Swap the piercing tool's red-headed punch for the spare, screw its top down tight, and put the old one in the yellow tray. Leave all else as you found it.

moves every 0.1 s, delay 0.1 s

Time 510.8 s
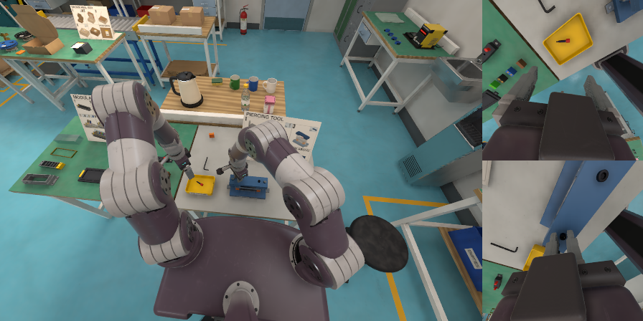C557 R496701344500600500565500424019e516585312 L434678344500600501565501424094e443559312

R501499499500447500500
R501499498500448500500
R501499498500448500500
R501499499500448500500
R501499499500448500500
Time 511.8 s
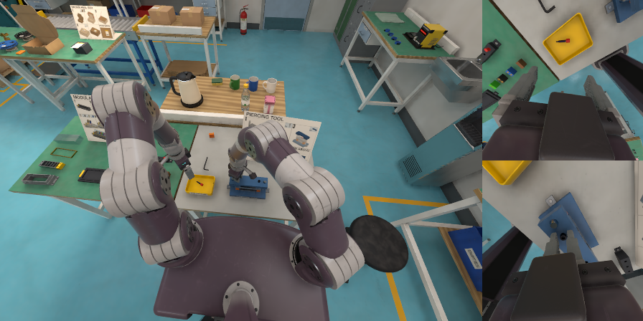C557 R495701344500600500539500592019e516585312 L434678344500600501565501424094e443559312

R501499499500448500500
R501500499500447500500
R501500499500447500500
R501499499501448500500
R501499499501448500500
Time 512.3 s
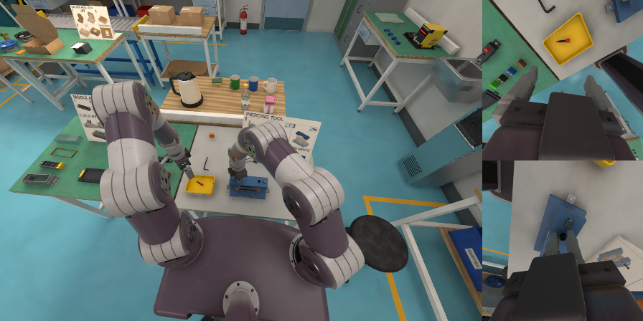C557 R496701344500600500443500582019e516585312 L434678344500600501565501424094e443559312

R501499499500448500500
R501499499500448500500
R501499499500450500500
R501501499500462500500
R501502499500476500500
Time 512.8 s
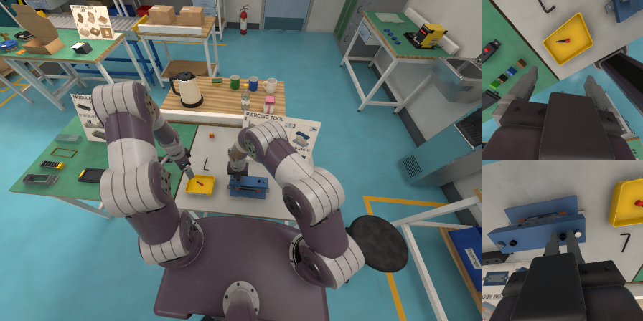C557 R496701344500600500400500500019e516585312 L434678344500600501565501424094e443559312

R501502499500488500500
hold
hold
R501498499500501501481
hold
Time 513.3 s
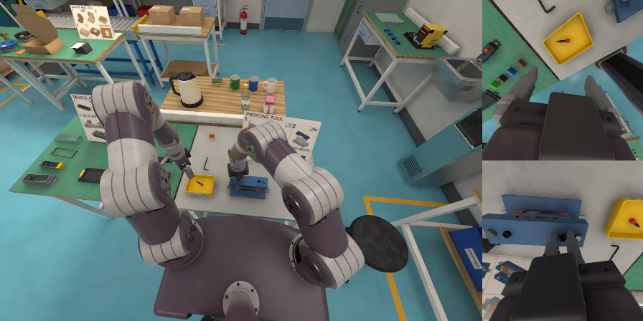C557 R496702344500600500401500484015e516586312 L434678344500600501565501424094e443559312

hold
hold
R500499499500503500500
R500499499500522500500
R501499499500542500500
